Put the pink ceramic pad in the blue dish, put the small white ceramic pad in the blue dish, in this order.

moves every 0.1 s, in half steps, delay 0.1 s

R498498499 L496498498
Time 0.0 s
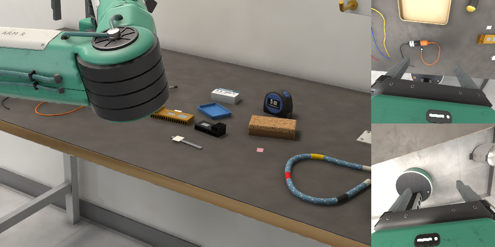C524 R465606521500600500579500438110e479565430 L429602633500600500579500438110e337565643

R505500504500502500500
R515504511500506500491
R533512520500514500500 L497498501
R553518533500522500489
R569522543501528498500
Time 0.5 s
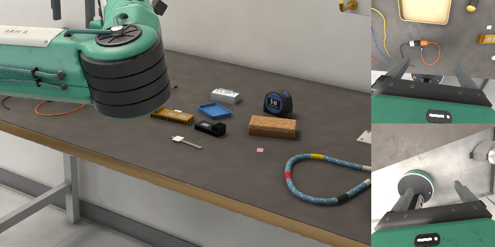C524 R470608524499600500574500433092e480564432 L429601633500600500579500438110e338565643

R580526548501530498489
R585528550501532498500
R587528551501534498490e519486553
R586528553501534498500e519482560
R586528553501532498489e518486561
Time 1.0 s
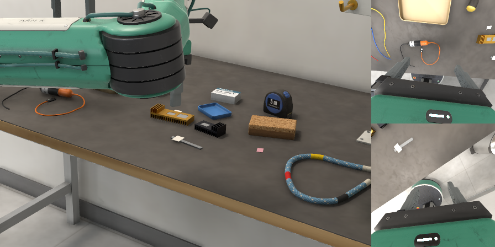C524 R492616537499600499552500414069e484562443 L429601633500600501579500438110e337565643

R586528553501532498500e517490568
R586528553501532498490
R586528553503532499500
R586528553503534499489
R585530550502534496500
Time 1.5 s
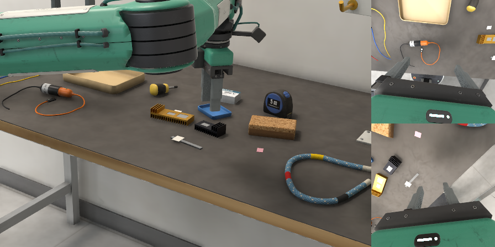C524 R518625552499600500522500402037e489560464 L429601633500600501579500438110e337565643

R584532552502532496492e507508587
R581536551501532498500e503512592
R575542548501532498500e500520595
R558546537501532498500
R541548526501530498500
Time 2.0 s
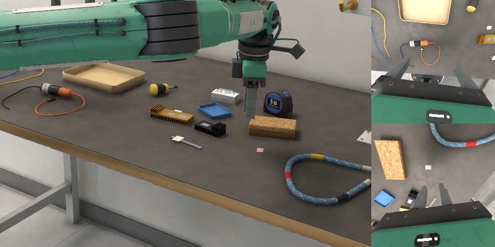C524 R538635563499600500495500400029e491563482 L429602633500600501579500438110e337565643

R521542513501524498500
R507530505502516496500
R500516500
R496504498501504498500
hold
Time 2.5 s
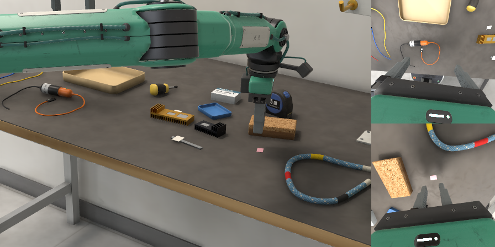C524 R542644565500600500480500402029e490569490 L429601633500600501579500438110e337565643

R497498501500500500500
R497498501
hold
R499506497
R500522496
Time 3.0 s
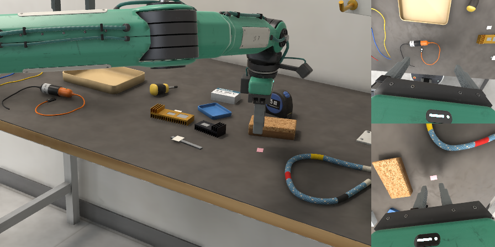C524 R542645566500600500479500402029e490569490 L429601633500600500579500438110e337565643

R502536496
R502540496
R502538496
R499530497
R496522498e498510516
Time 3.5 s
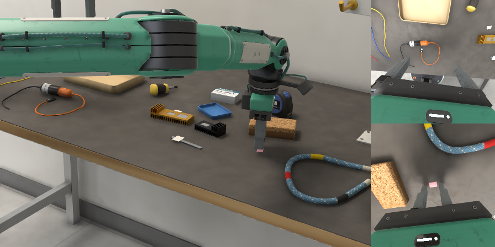C524 R543655565500600500479500402029e490574491 L429602633500600500579500438110e337565643

R498516499
R498508499
R498506499
hold
R498506499500500500497
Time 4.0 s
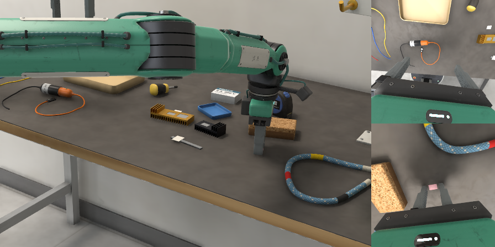C524 R543657565500600500479500402030e490575493 L429601633500600501579500438110e337565643

hold
R496506498501500498497
hold
R497506501500500500497
hold
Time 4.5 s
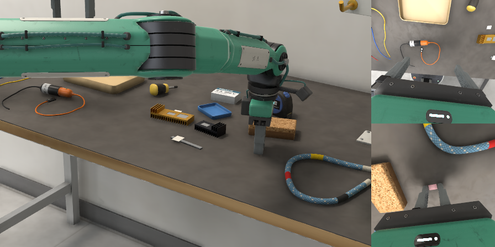C524 R543657564500600500479500402022e490575492 L429601633500600501579500438110e338565643

R497506503503500499497
R497506501
R497506501500500500497
hold
hold
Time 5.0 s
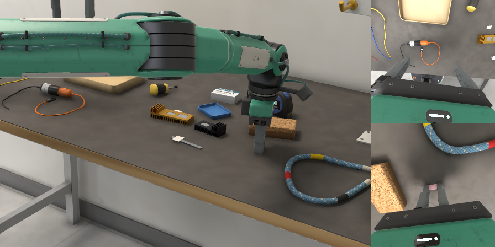C524 R543657564500600499479499402020e490575493 L429601633500600501579500438110e337565643

hold
R497504501501498498496
R497504501500498500509
R497500501500500500500
R497496501
R496486498
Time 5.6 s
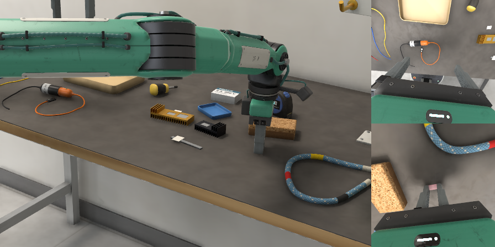C524 R543657565500600499479499402019e490575493 L429602633500600500579500438110e337565643

R496474498
R496456498500498500500
R493444506500494500500
R484440524500486500500
R472442547500476500500e493478538
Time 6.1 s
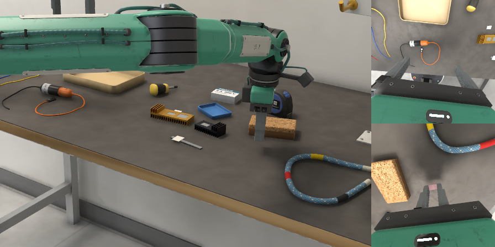C524 R543648566500600500483500402020e490572491 L429601633500600501579500438110e337565643

R463456569500472500509e487482557
R457472584501470498500e485492574
R453488589499470497500
R451494588500470500500
R452498586500470500500
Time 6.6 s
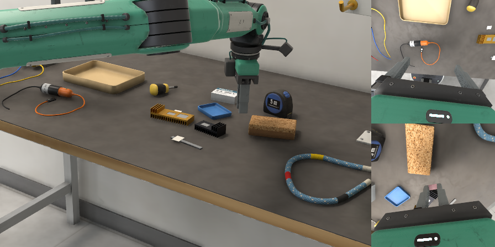C524 R532640588500600499511499401020e486568508 L429601633500600500579500438110e337565643

R453500589501470498500
R453506587501470498500
R456512579500468500500e454524591
R464520567500468500500e455524583
R470524551501472498500
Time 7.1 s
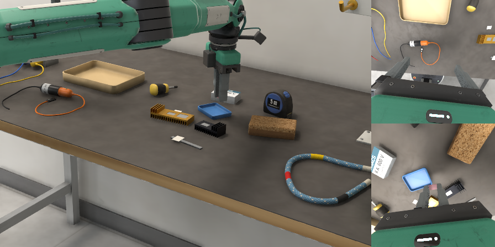C524 R522643608500600499537500407020e479572525 L429601633500600500579500438110e337565643

R481524531503478499500
R489518515503484499500
R494510504500492500500
hold
hold
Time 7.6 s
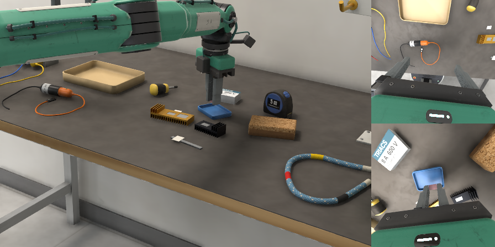C524 R519648615500600500550500414020e473576534 L429601633500600500579500438110e337565643

hold
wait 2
R495496496
R493494495
hold
hold
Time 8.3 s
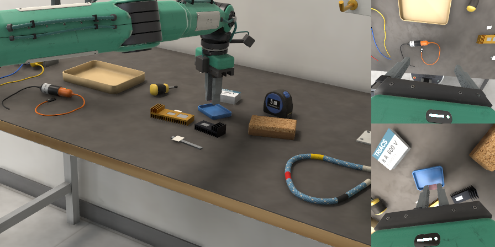C524 R518648614500600500550500413020e474576534 L429601633500600500579500438110e337565643

hold
hold
R497506497
R497516497
R496524498
R496524498
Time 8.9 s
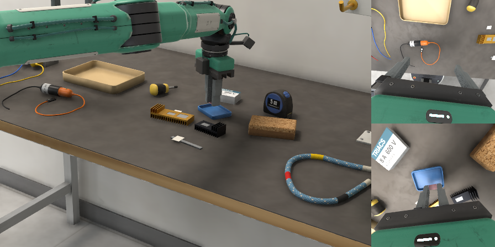C524 R518650614500600500550500413020e473577534 L429601633500600500579500438110e337565643

R496522498
R496516498
R494512498
R497508497501500498510
R497502497500500500505
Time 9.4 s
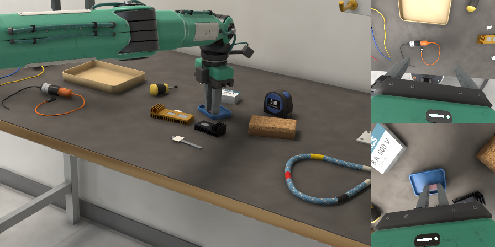C524 R518655615500600500550500413020e472580535 L429601633500600500579500438110e337565643

hold
hold
R497498497
hold
hold
hold
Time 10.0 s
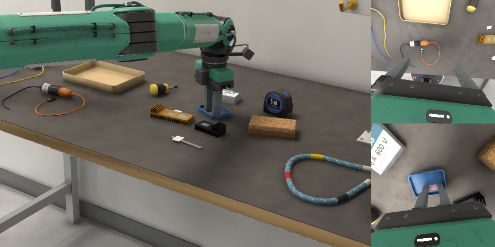C524 R518656614500600500550500413025e472581535 L429601633500600500579500438110e337565643

R494486498
R495474496501498498503
R497456497501490498500
R490444498500478500503
R471434503500468500500e507462494
R449440507500464500500e506456492
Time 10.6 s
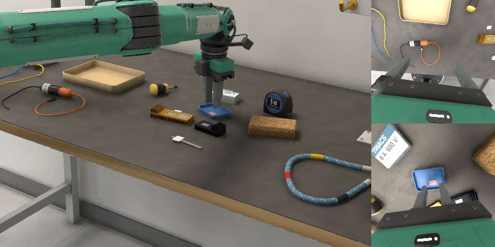C524 R518648614500600500557500418029e474576533 L429601633500600500579500438110e337565643

R426462513500462500500e505470493
R412494514500460500500
R424518512500462500500
R442530511499462502500
R463530506497468501500
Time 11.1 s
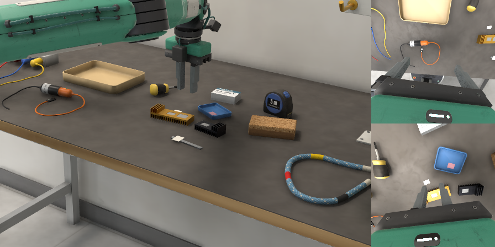C524 R499643618501600501583500445029e477570529 L429601633500600500579500438110e337565643

R477522503500474500500
R489510500500486500500
R494502498
hold
hold
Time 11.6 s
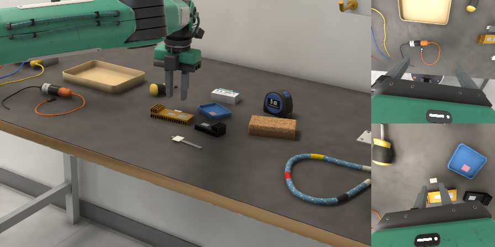C524 R495647619500600500591500459029e476572529 L429601633500600500579500438110e337565643

hold
hold
R498498499
hold
R498498499
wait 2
R499510497
R501522498
R501530498
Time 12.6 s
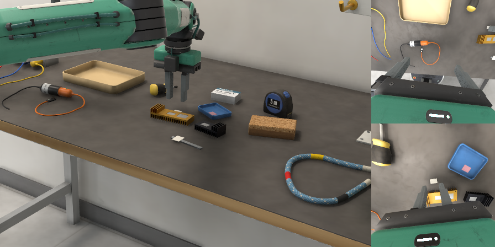C524 R496649619500600500591500458029e476573530 L429601633500600500579500438110e337565643

R501530498e491516511
R500528496
R499522497
R496516498
R498510499
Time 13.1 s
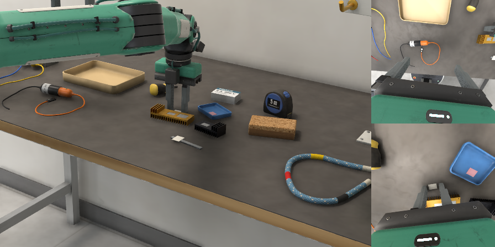C524 R496657619500600500591500458029e475576531 L429601633500600500579500438110e337565643

R498506499502500501497
hold
R498506499500500500497
hold
R496506498500500500497
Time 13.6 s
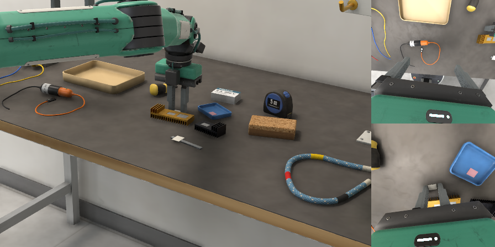C524 R496657619500600500591500458024e475577531 L429601633500600500579500438110e337565643

hold
R496506498500500500497
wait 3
R496506498500500500496
R496504498500500500509
R496500498
R496496498
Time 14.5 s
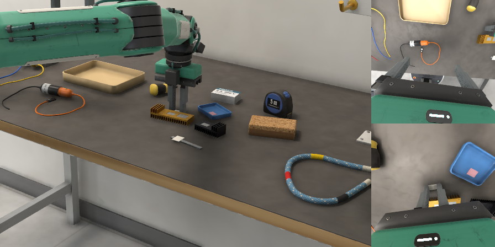C524 R496657619500600500591500458020e475577531 L429601633500600500579500438110e337565643

R496486498
R496472498501502498500
R501452498503512497500
R505438498503522497509
R529432497503532497500e498466499
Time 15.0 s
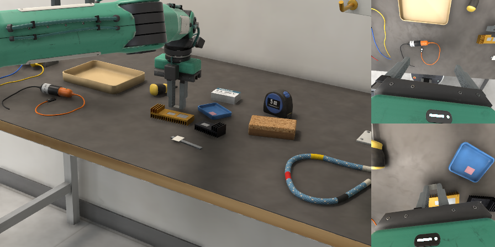C524 R496652619501600501589500455020e476574529 L429601633500600500579500438110e337565643

R556438495503536497500
R581462492506538496500
R590494492506538496500
R583518493505538493500
R562528495505538493500
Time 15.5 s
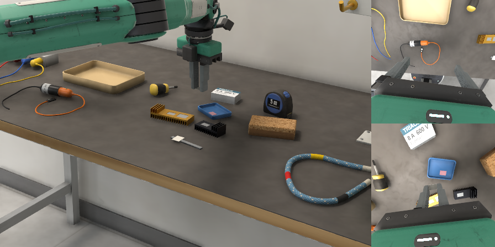C524 R512641618504600504570500429020e476570529 L429601633500600500579500438110e337565643

R540530497504532495500
R520522498504524495500
R505512498502514496500
R500500496501506498500
hold
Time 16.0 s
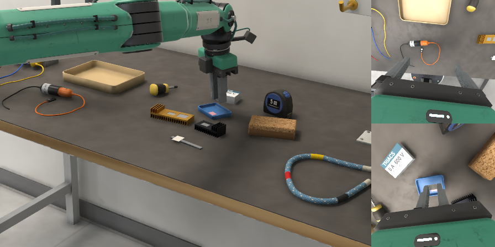C524 R523648617509599505550500414020e474576533 L429601633500600500579500438110e337565643

hold
R496498498
hold
R496502498
R496510498
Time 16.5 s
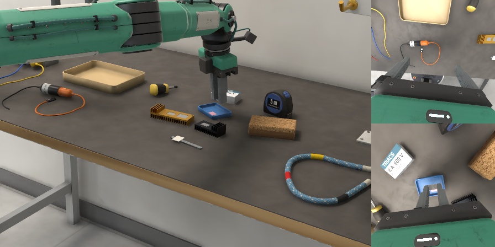C524 R523648617509599505550500413020e474576533 L429601633500600500579500438110e337565643

R496520498
R496524498500498500500
R496522498
R496516498
R496512498
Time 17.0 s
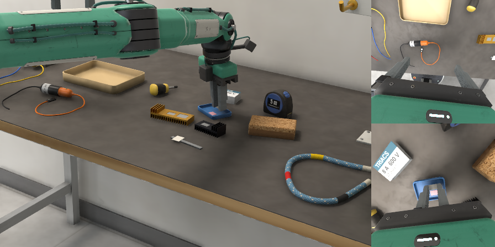C524 R523654617509599505550500414020e473579534 L429601633500600500579500438110e337565643

R494510498
hold
R497500497
hold
hold
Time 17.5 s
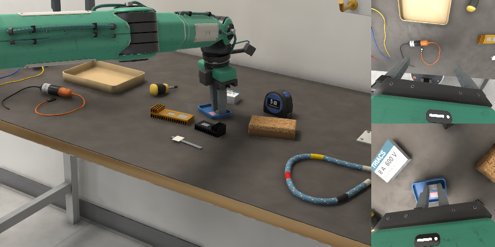C524 R523656617509599505551500414020e472581535 L429601633500600500579500438110e337565643

hold
hold
hold
R494496498
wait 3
R495496496500500500510
R495496496500500500505
hold
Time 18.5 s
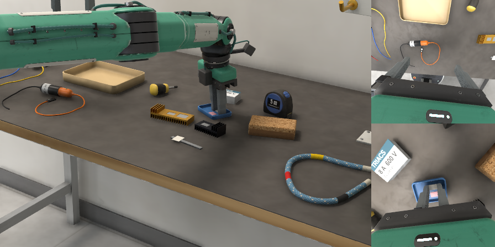C524 R523656617509599505551500414024e473581534 L429601633500600500579500438110e337565643

R496498498
R496492498
R496484498
R497468497e496482505
R495454496
